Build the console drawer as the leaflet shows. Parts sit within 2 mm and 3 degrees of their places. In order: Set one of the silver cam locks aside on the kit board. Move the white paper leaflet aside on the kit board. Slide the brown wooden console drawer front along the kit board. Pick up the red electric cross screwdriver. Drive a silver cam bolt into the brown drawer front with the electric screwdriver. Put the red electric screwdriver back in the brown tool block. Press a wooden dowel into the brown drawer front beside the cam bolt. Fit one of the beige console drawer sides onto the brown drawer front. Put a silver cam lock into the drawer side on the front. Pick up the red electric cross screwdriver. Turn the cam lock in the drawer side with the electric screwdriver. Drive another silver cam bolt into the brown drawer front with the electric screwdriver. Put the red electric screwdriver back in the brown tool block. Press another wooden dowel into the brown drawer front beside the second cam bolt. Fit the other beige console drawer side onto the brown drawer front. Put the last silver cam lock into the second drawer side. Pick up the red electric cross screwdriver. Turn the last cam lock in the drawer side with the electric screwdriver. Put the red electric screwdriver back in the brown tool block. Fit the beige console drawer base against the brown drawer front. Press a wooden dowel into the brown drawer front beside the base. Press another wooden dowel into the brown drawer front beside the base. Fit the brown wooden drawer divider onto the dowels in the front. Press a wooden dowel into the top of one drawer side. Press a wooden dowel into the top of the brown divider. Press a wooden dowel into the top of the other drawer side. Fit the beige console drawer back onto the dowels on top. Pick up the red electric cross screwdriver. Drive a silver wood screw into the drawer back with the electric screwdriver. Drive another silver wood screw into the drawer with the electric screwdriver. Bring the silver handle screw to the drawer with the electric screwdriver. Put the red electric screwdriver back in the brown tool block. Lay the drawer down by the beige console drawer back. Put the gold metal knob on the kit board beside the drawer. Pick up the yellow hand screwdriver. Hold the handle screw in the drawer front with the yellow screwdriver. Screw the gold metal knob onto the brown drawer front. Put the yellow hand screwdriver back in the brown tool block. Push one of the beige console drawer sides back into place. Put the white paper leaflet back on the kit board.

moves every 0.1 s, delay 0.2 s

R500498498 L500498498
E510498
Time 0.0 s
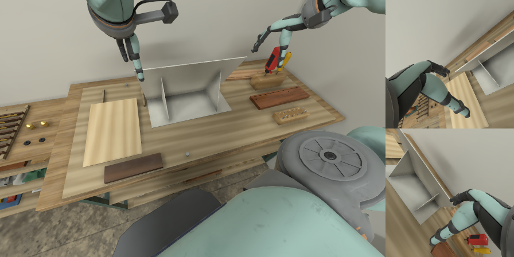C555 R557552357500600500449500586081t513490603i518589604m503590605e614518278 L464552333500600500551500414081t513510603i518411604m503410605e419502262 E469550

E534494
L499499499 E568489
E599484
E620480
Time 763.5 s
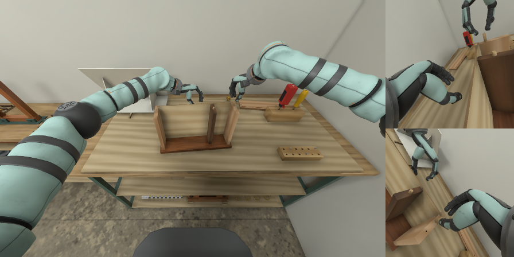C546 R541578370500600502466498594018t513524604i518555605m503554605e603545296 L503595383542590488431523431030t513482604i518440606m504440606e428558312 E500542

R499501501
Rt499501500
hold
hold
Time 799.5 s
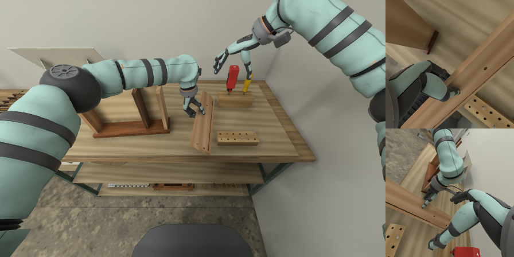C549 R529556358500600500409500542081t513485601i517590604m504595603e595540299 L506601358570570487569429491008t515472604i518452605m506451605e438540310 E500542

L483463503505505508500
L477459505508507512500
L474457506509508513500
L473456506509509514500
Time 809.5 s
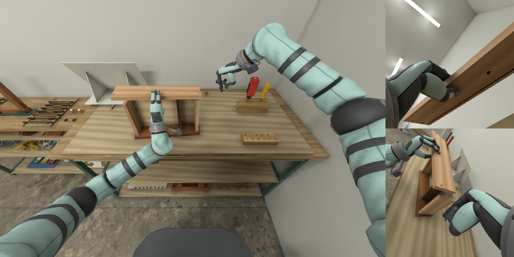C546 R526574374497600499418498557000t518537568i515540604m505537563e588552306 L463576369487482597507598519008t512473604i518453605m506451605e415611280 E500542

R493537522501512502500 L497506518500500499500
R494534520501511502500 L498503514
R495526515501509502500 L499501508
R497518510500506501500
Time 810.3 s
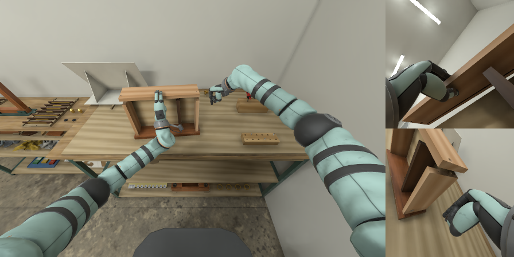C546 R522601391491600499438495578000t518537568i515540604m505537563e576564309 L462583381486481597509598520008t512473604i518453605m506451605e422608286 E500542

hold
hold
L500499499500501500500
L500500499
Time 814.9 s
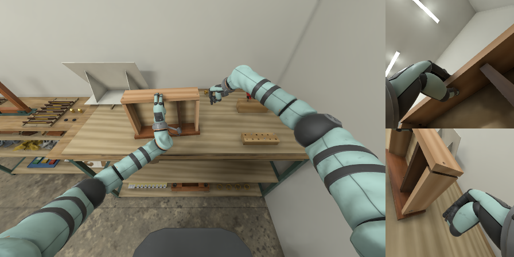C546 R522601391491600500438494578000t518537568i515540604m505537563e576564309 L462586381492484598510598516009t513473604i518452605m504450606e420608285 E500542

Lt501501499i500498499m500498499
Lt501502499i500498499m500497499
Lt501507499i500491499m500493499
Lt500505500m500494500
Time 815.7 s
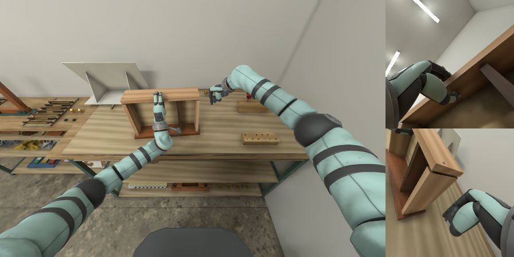C546 R522601391491600500438494578000t518537568i515540604m505537563e576564309 L462586381492484598510598516026t513480604i518442605m504442605e420608285 E500542

hold
hold
L499499499
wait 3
L501498484
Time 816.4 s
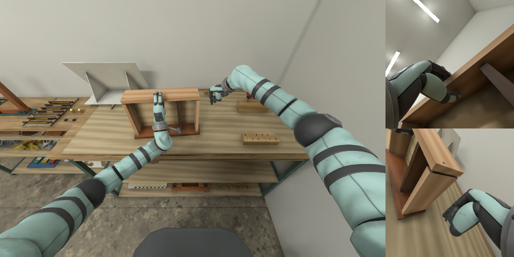C546 R522601391491600500438494578000t518537568i515540604m505537563e576564309 L462586381492484598510598516026t513480605i518441605m504441605e420608285 E500542

L502496469
L501488462499500500500
L499477461498501501500
L497463468497503501500e474495490
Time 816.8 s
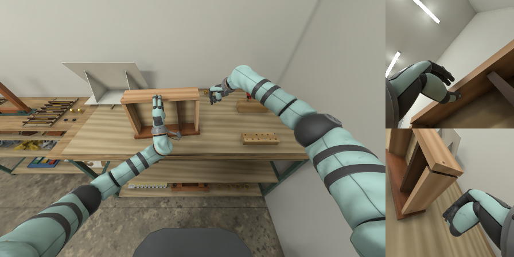C546 R522601391490600500438494578000t518537568i515540604m505537563e576564309 L463586372492485599510598516026t513480605i518441605m504441605e417610281 E500542

L495452477496503502500e474487499
L494447482496503503500e477484503
L494446483496504502500e481483505
L494446482495504502500e483481507
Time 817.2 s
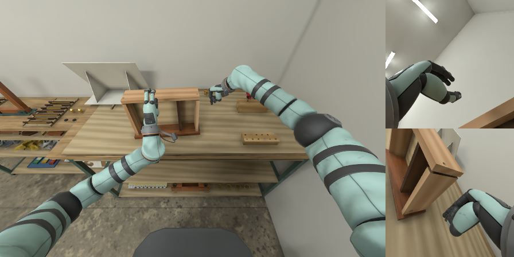C546 R522601391491600500438494578000t518537568i515540604m505537563e576564310 L461566360497492600508599508026t513480605i518441605m504441605e403607277 E500542

L494446481495503502500e485479510
L494446482496503502500e487476513
L494447483495504502500e488473515
L492448484493505503500e486467515
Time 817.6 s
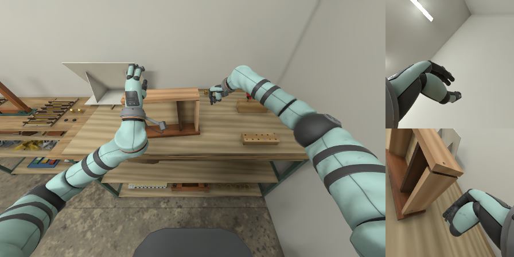C546 R522601391491600500438494578000t518537568i515540604m505537563e576565310 L458543352503500600505600500026t513480605i518441605m504441605e396598281 E500542

L490449485491506504500e482460514
L487456489489508505500e476453506
L485465493486509506500e470450496
L484473497485510506500e468449486
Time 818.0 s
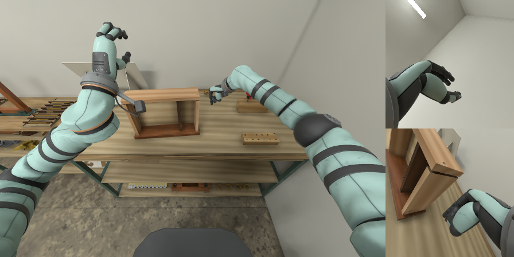C546 R522601391491600500438494578000t518537568i515540604m505537563e576564309 L454523346511514598498599486026t513480605i518441605m504441605e388581285 E500542

L484481500485510506500e470452478
L484487503485510505500e474456473
L484491505484510505500e478459471
L484494506484510506500
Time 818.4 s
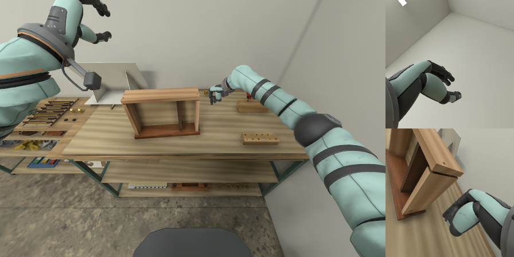C546 R522601391491600500438494578000t518537568i515540604m505537563e576564310 L447515347523537590485593466026t513480605i518441605m504441605e375559277 E500542

L484496507485510506500
L484498508485509506500
L484500509485509506500
L484503511485510506500
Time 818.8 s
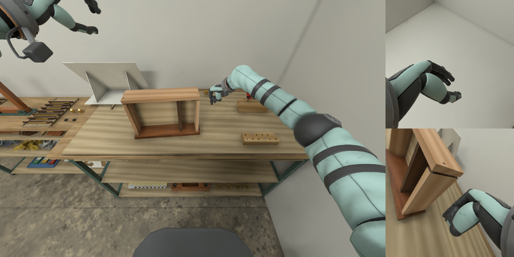C546 R522601391491600500438494578000t518537568i515540604m505537563e576564310 L440514350531559575471581448026t513480605i518441605m504441605e369543265 E500542

L485507514485510506500
L486513517485510506500
L486519519485510506500
L488527522486509506500
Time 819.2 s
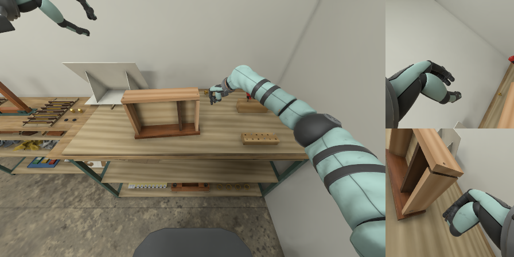C546 R522601391491600500438494578000t518537568i515540604m505537563e576564310 L434517355534575557458567438026t513480605i518441605m504441605e370540267 E500542

L489535526488508506500
L491540528490506505500
L493542528492505504500
L494543527493504503500
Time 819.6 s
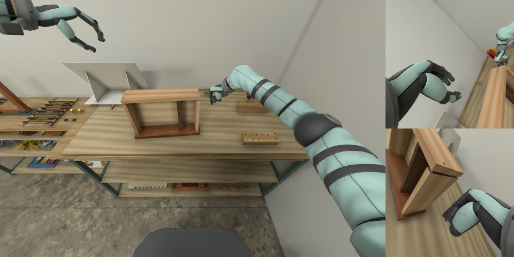C546 R522601391491600500438494578000t518537568i515540604m505537563e576564309 L428532366534587536444549433026t513480605i518441605m504441605e376544277 E500542

L494543527494504503500
L494541526494504503500
L495537524494503503500
L497528518496502503500
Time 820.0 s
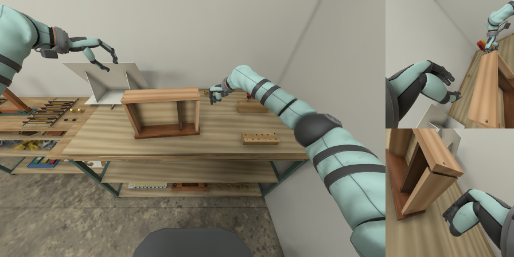C546 R522601391491600500438494578000t518537568i515540604m505537563e577564309 L424552378532592524437539433026t513480605i518441605m504441605e383551287 E500542

L498518512497501502500
L499508505
L501501500500500501500
L501498498
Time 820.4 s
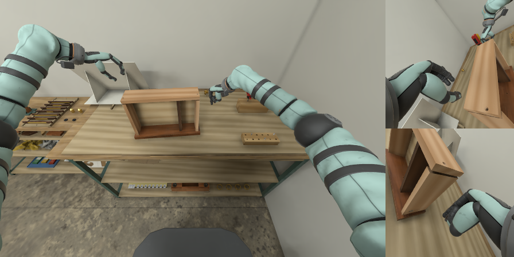C546 R522601391491600500438494578000t518537568i515540604m505537563e576564309 L422563385531594516434533433026t513480605i518441605m504441605e391554295 E500542

hold
hold
Lt512495500i500490501m500496501
Lt533480494i501474499m500481503
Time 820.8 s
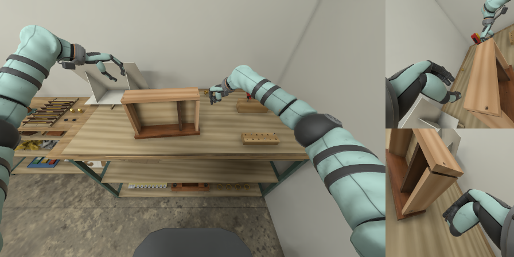C546 R522601391491600500438494578000t518537568i515540604m505537563e577564309 L422563385530594517434533433026t513480605i518441605m504441605e391554296 E500542

Lt542463481i503454489m500452497
Lt532451468i504451478m500440483
Lt504449462i503465479m500456482
Lt492465473m500479486
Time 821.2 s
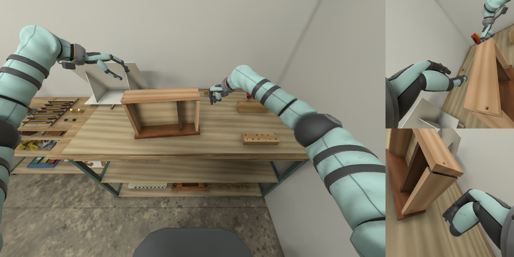C546 R522601391491600500438494578000t518537568i515540604m505537563e576564309 L422563385530594517434533433036t551457596i520407601m503409608e391554295 E500542

Lt490483487i500497497m500491492
Lt494497499i497506506m500501501
Lt496511507i492532521m500530514
Lt491523511i493560522m500573505
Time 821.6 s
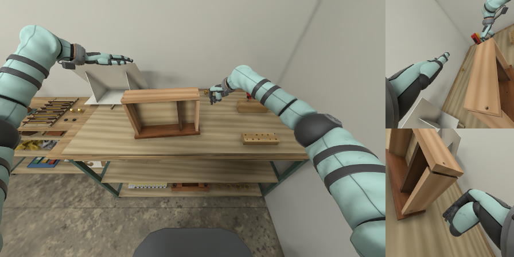C546 R522601391491600500438494578000t518537568i515540604m505537563e577564309 L422563385530594517434533433023t550415564i521384586m503375590e391554295 E500542

Lt482534507i496568513m501579475
Lt474537497i499546502m502555461
Lt479528495
Lt487515495i500508498
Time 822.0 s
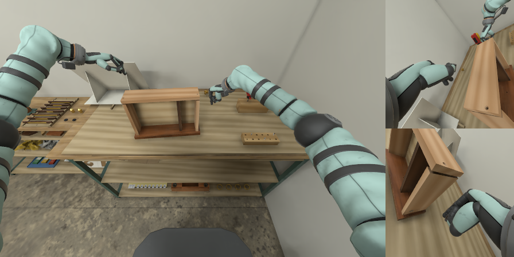C546 R522601391491600500438494578000t518537568i515540604m505537563e577564309 L422563385530594517434533433000t532445573i514451607m504459577e391554295 E500542

Lt494507497m500501494
R500496498 L501500498t497501498i500503499m500500496
R498485498 L501509498t499501499
R495472498501499501500 L500518497t499501499
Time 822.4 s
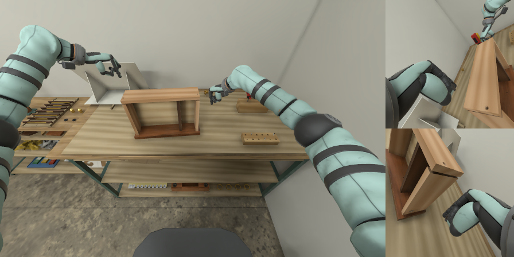C546 R522601391491600500438494578000t518537568i515540604m505537563e576564309 L422564385530594517434533433000t520462568i514458605m505463564e391554295 E500542

R492460498501499502500 L500522497t499501499
R490452497502499502500 L500522497
R488450497502499502500 L501521497
R485450497502499502500 L501518498
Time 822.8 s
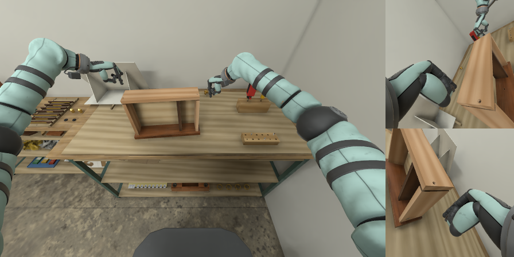C546 R519587391489599501437492578000t518537568i515540604m505537563e576559310 L422572385530594517434533433000t518462567i514460605m505463563e390559294 E500542

R479454496503498503500 L501515499
R471461495504497505500e482480503 L501512499
R461475494506496506500 L501505498
R455489493507496507500 L501500498
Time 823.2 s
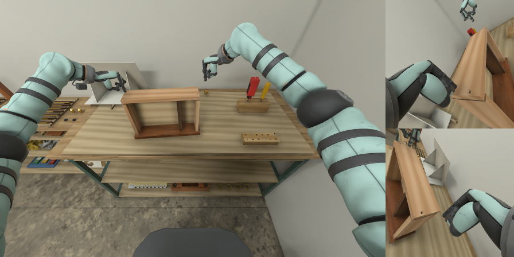C546 R510567390485599505436486575000t518537568i515540604m505537563e571549312 L422580385530594517434533433000t518463567i514460605m505463563e390564293 E500542

R453503494507496507500
R456514494506496507500
R467522495505497506500
R479526496503498504500
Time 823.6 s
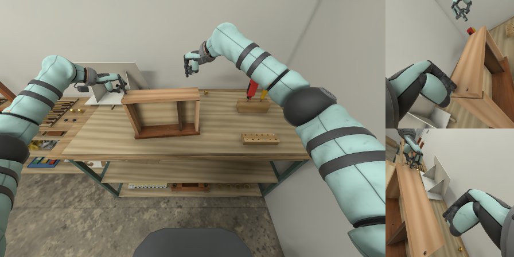C546 R490565389475596513433473569000t518537568i515539604m505537563e563549313 L422582385530594517434533433000t518463567i514460605m505463563e390565293 E500542

R490526497502499502500
R497523497
R500519497
R502515498
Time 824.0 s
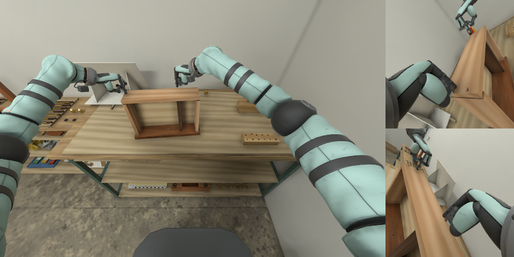C546 R481576388470594516433467566000t518537568i515539604m505537563e559557313 L422582385530594517434533433000t518463567i514460605m505463563e390565293 E500542

R501507499
R501501499
hold
hold
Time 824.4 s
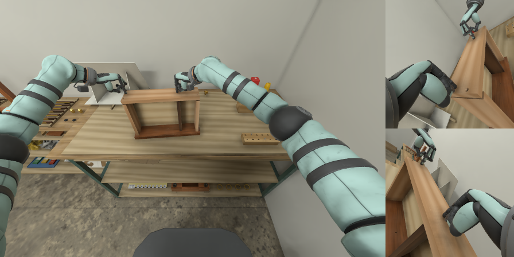C546 R481582388470594516433467566000t518537568i515539604m505537563e559561312 L422582385530594517434533433000t518463567i514460605m505463563e390565293 E500542

hold
R502498498
R504498498 L502498498
L503498498
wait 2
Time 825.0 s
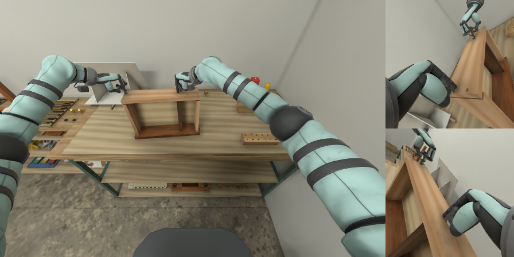C546 R482582388470594516433467566000t518537568i515539604m505537563e560561312 L422582385530594517434533433000t518463567i514460605m505463563e390565293 E500542

hold
R501500498 L501500499
R501503498 L501503499
R502505498 L501505498
R502506498 L501506498i500501500
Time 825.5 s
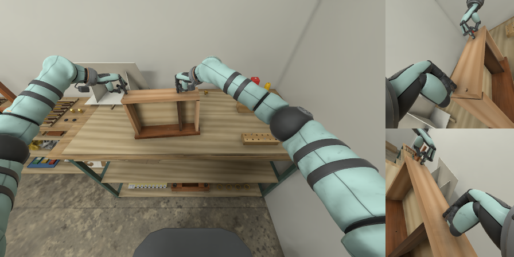C546 R482582388470594516433467566000t518537568i515539604m505537563e560561312 L423582385530594517434533433000t518463567i514460605m505463563e390565293 E500542

R501508499 L502507499
R500511500 L502509500
R500512500i500499500 L501511501
R500513501 L501513501
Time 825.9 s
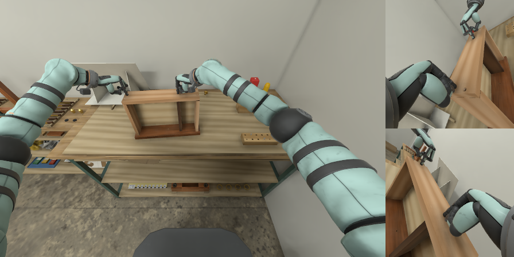C546 R482584388470594517433466566000t518537568i514541605m505537563e560563313 L422584386530594517434534433000t518463567i514459605m505463563e390566294 E500542

R500515501 L501515501
R499516502 L501517502i500501500
R498516503 L501518502
R498517503i501495499
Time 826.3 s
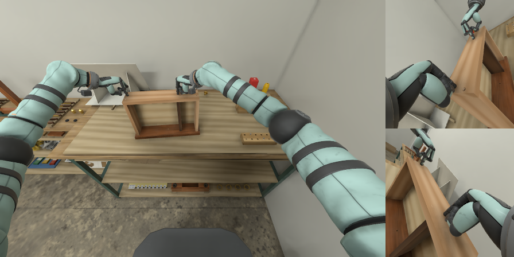C546 R482584389469593518434465566000t517537568i514544606m505537563e559564315 L422584387531593518434535433000t518463567i514458605m505463563e390567295 E500542

Ri501494498 L502519504i501504499
R497518504
L502520504i501505498
Ri502490497
